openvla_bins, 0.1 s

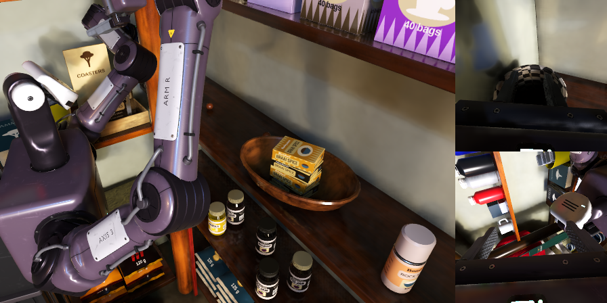R -242 -262 556, -78 5 63, 26 93 25, 110. L -297 -453 1312, 46 -18 87, 82 47 -33, 40. Camera 616, 0 -81 -58

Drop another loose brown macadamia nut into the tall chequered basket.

128 128 128 128 128 128 255 127 128 123 133 122 130 93
